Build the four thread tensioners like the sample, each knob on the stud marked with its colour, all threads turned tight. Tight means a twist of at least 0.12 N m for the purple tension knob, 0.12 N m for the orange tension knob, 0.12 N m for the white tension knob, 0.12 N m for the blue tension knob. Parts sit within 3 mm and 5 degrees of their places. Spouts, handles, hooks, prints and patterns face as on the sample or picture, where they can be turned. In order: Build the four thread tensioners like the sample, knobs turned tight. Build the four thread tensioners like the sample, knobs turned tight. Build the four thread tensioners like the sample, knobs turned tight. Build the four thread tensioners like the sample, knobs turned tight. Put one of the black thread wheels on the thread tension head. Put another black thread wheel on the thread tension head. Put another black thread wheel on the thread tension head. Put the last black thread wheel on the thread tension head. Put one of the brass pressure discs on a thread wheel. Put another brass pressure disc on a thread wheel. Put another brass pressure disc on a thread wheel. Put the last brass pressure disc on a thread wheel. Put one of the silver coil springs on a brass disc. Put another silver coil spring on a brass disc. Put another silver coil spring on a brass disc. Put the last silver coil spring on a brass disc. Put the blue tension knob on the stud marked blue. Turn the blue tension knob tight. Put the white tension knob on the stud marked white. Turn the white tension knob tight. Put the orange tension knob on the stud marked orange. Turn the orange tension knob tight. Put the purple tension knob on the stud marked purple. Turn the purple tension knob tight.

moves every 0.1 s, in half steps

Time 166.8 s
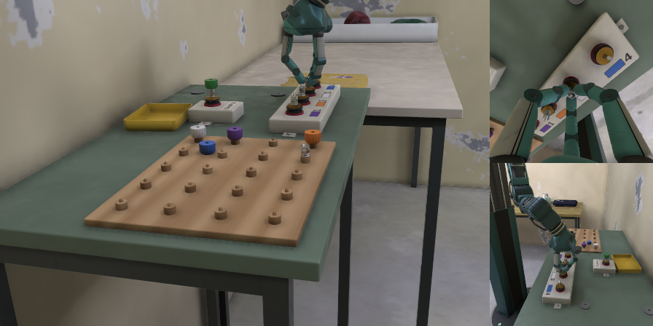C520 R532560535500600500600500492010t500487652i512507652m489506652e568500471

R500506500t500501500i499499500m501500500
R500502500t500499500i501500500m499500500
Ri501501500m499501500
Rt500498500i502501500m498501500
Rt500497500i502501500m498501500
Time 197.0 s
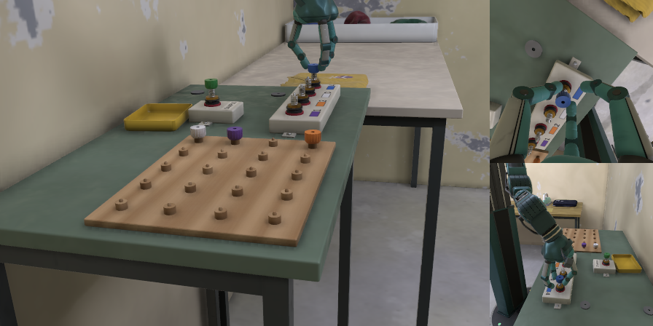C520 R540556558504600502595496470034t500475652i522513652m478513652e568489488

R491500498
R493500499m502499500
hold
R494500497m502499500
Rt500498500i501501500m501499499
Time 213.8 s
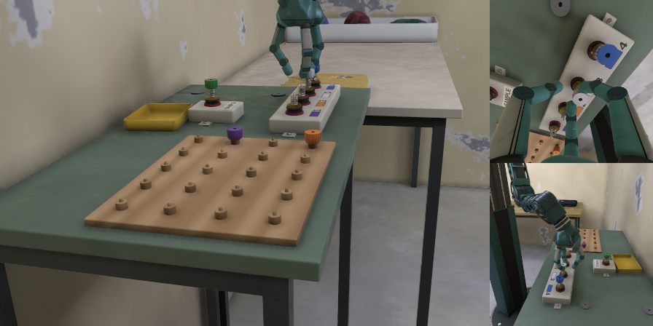C520 R527556537500600500593500464033t500475652i521512652m478512652e567501468

R485500486
R510500480
R529500480
R528502469
R518500460i495497499
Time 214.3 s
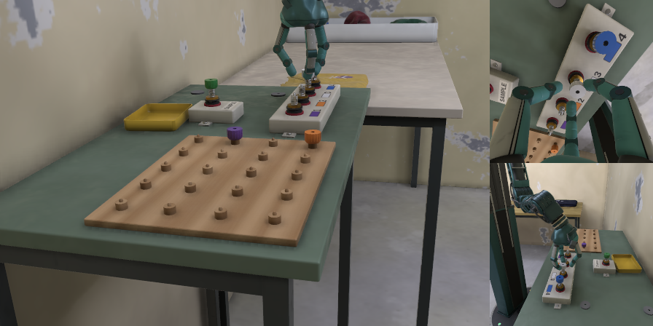C520 R529556533500600501593500464038t500475652i527516653m478513652e569503464

R524500471i493496499
R535502494i492495498
R522502520i496498499
R506500535i501500500
R514500540
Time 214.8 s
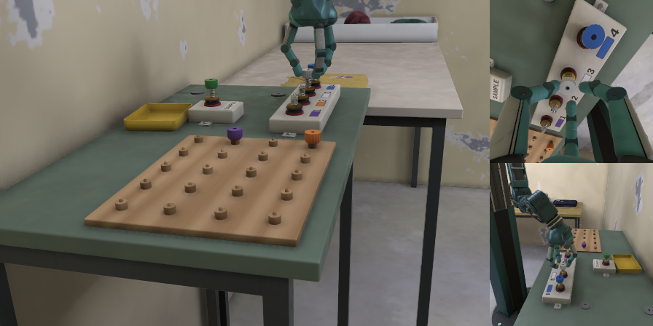C520 R534556532499600500593500464035t500471653i520512652m478513652e570503464

R528502534t500504499
R521502525t500506499
R502500518t500508498
hold
R494498503t500501500
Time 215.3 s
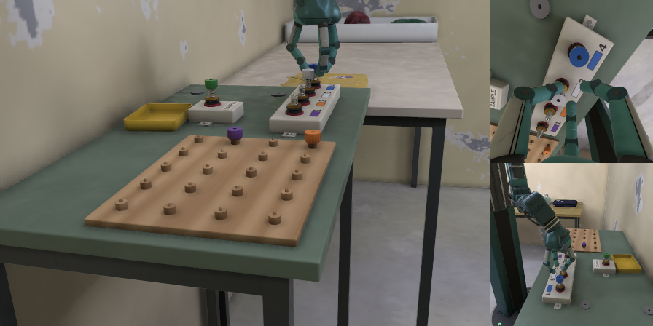C520 R537556539500600500593500464032t500477652i522513652m478513652e570501469

R496500502t500498500
hold
R499500501t500498500
R495500509
R486502512
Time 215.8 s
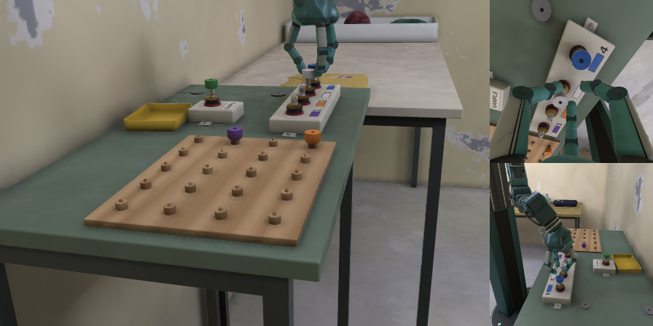C520 R535556540500600500593500464034t500474652i522513652m478513652e570501470

R477502498
R468500484
R460500493m503498500
R458500507m505497499
R466500496m506496499
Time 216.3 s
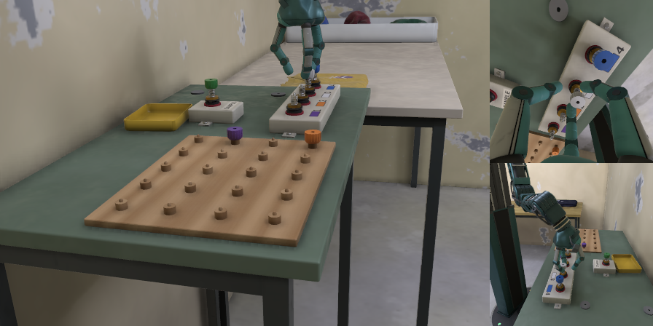C520 R527556539500600500593500464037t500474652i522513652m474515653e567500470

R479502473m508495498
R507502469m504498499
R529498478m499500500
R528500466
R517500458i495497498
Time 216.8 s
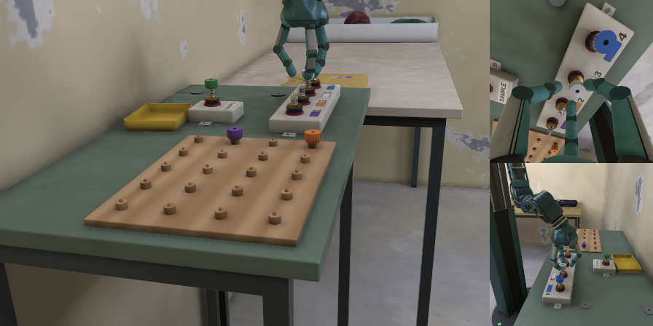C520 R530556532500600501593500464038t500474652i528516654m479512652e569503464

R523502472
R534502496i492495497
R524500522i496498499
R506500535i500500501
R514500540t500502500
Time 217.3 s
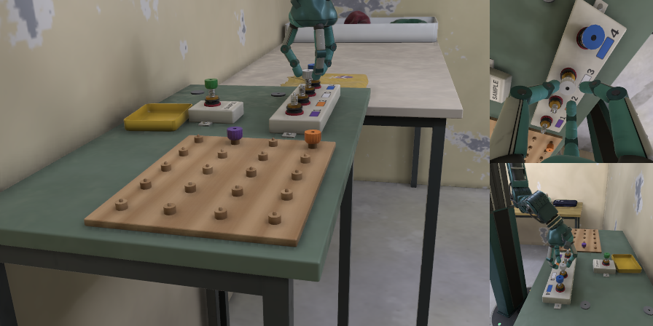C520 R534556533500600500593500464036t500471653i521512652m478513652e570503464

R527500536
R513502533t500506499
R489502530t500507499
R471498508t500503499
R466498487t500499500
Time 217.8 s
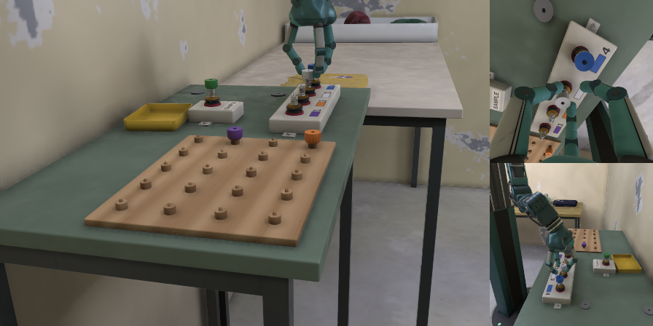C520 R534556539500600499593500464035t500476652i522513653m475515653e569500470

R459498492
R458500507m505497499
R464500494m506496498
R479500473m508496498
R507500469m504498499
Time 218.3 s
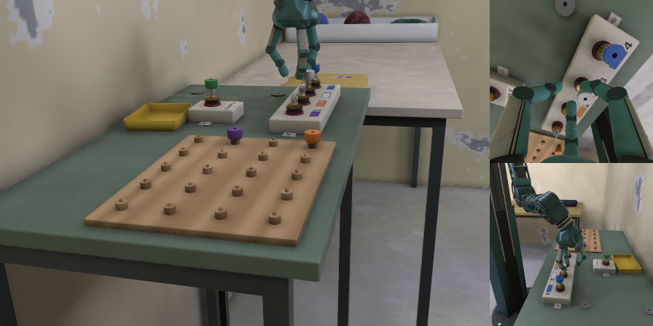C520 R526556536500600500593500464034t500475652i523513653m479512652e566501468

R529498478m499500500
R527502468
R514502458i495497498
R511500470
R516502485i491495496
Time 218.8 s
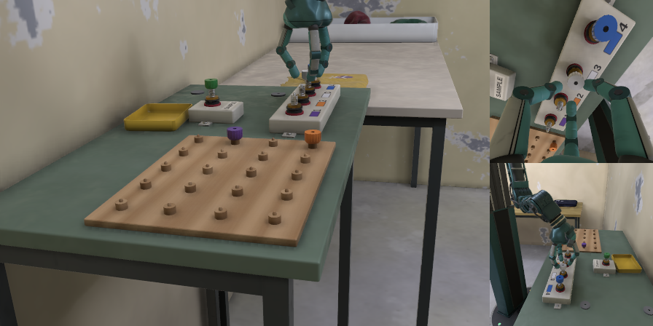C520 R531556529500600500593500464036t500475652i524514653m478513652e570504461

R513500498i492495497
Ri498499499
Ri501501501
R501500501
Ri502501501
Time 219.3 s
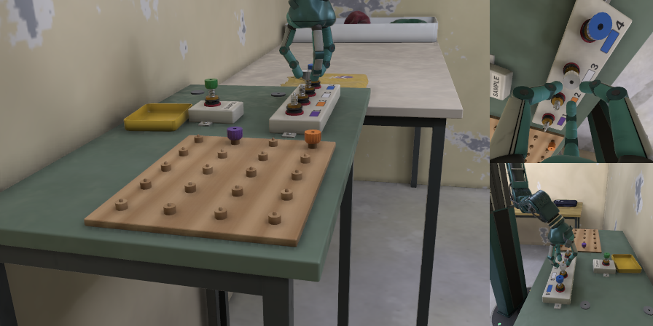C520 R533556529500600500593500464033t500475652i521512652m478513652e570504461

hold
R498502511
R494504533
R495504538500476500500
R497502524500432500500
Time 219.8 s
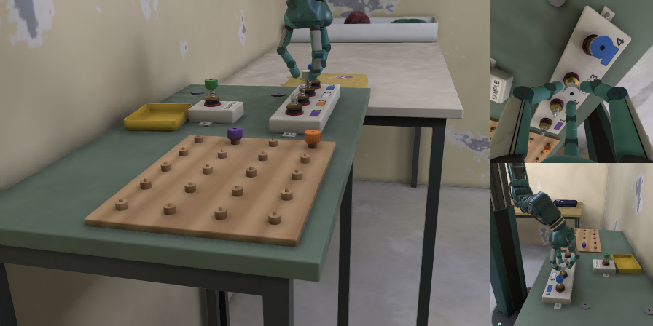C520 R532557534500600500595500470034t500475652i522513652m478513652e569502466

R499502507500400500500
R500500500500390500500
R499498499500412500500
R499496501499456501500
R500498500
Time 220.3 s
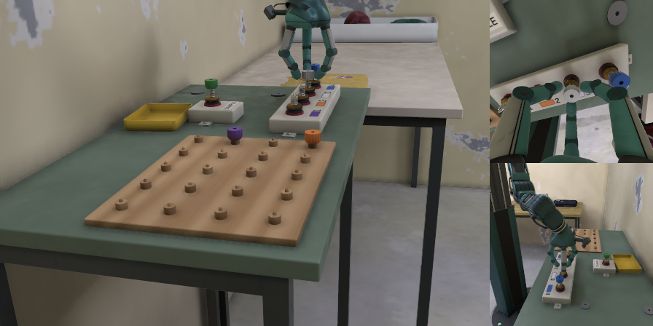C520 R532557535500600500590500543034t500475652i522513652m478513652e566495480

R500500500500500500500
Rt500505500i496498500m504498500
hold
Rt500505500i496498500m504498500
Rt500505500i496498500m504498500
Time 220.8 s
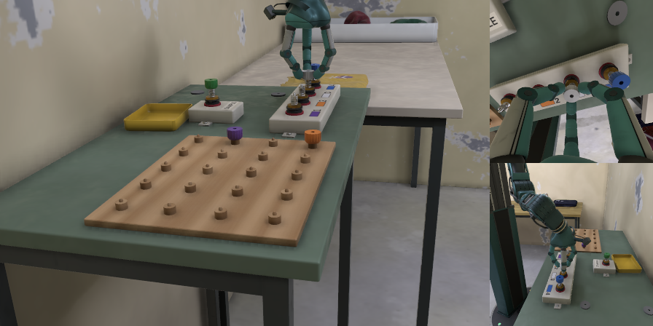C520 R531557535500600500590500543026t500479652i518511652m481511652e566495480

Rt500502500i498499500m502499500
Rt500503499i495497498m505497498
Rt500506496i491495495m509495495
Rt500509496i488493494m512493494
R500500500500506500500t500508496i489494494
R500498500500520500500t500506497i492496496m508495496
R500498500500540500500
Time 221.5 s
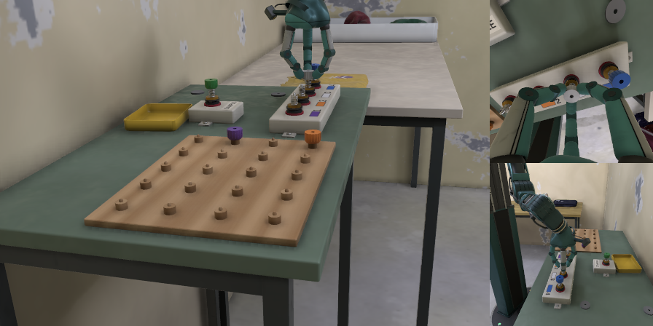C520 R531557535500600500593500537021t500482652i516509652m483510652e566495479

R500498500500560500500i491495496m509495496
R501498499500572500500t500507497i490494495m511494495
R501500499500576500500t500508496i489493494m512493494
R501500499500578500500t500509496i488493493
R501498499501578499500i488493494
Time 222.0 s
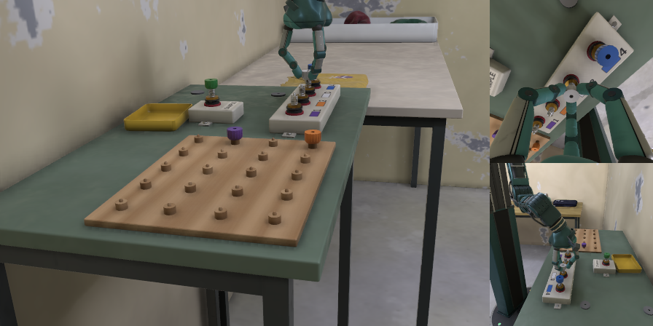C520 R532557535500600499597500477021t500482652i516509651m483510652e569501469

R500498497501578499500
R501500499500578500500
R500500500501572501500
R499500499501560501500
R500498497500542500500m513492493
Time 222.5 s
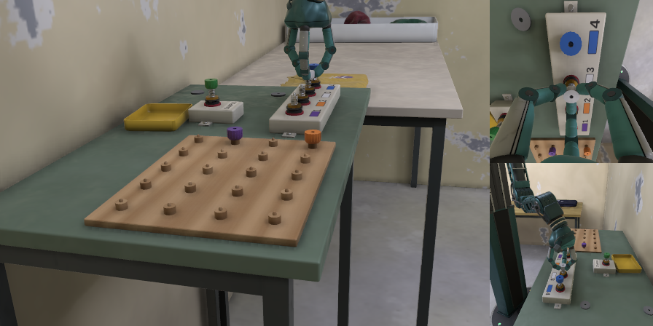C520 R532557536500600500565500424021t500482652i515509652m483510652e568504461

hold
Ri490494495m512492494
R497500500500504500500
hold
hold
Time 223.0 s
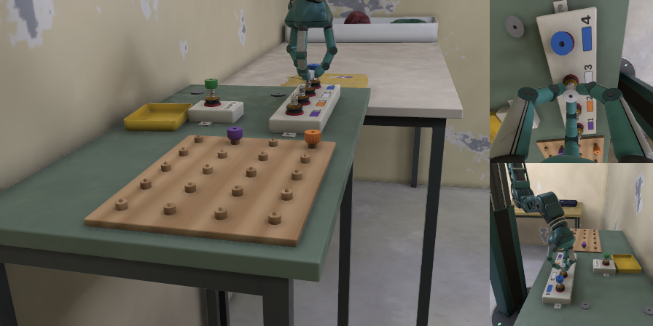C520 R532557535500600500559500419020t500481652i515509651m483510652e568504460

R500500500500500500500i491494495m511492494
Ri491494495m511492494
Ri491494495m511492494
Ri491494495m511492494
Rt500506497i494496497m507495496
Rt500501500i499499500m501499500
Rt500499500i501500500m499500500
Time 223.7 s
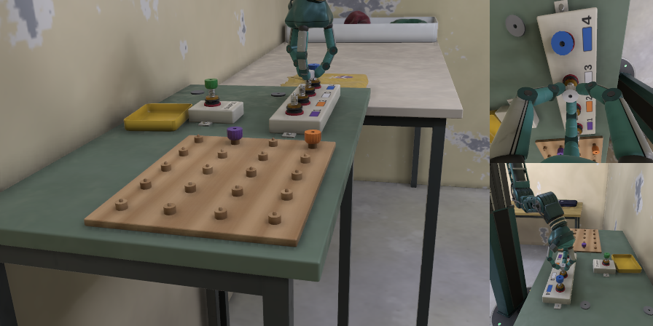C520 R532557535500600500560500420022t500479652i515509652m483510652e568504460

Rt500499500i502501500m499501500
Rt500498500m498501500
Rt500498500i502501500m498501500
Ri502501500m498501500
hold
Rt500499500i502501500
Rt500499500i502501500m499501500
